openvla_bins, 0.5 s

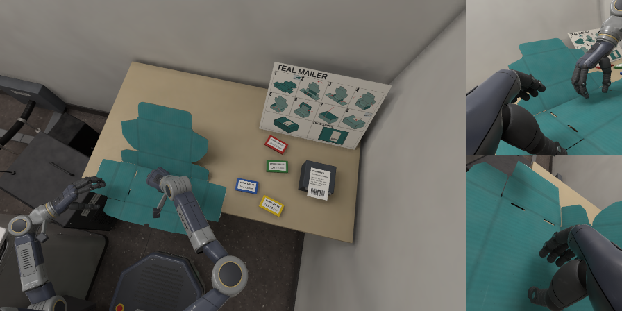R -284 123 1009, -2 29 96, -87 -47 12, 46, tips 15 16 124, 21 78 126, 4 78 126, -13 79 122, -28 81 110. L -503 150 949, 73 3 69, -36 86 35, 90, tips 15 6 125, 21 -99 126, 4 -99 125, -13 -100 122, -28 -99 105. Base. Camera 1883, 0 -32 -95

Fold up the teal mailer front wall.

132 136 149 124 127 115 221 128 118 128 128 138 128 128 138 128 128 138 128 128 136 125 131 205 149 144 69 158 252 128 130 128 128 126 128 128 126 128 128 127 128 128 126 127 128 128 128
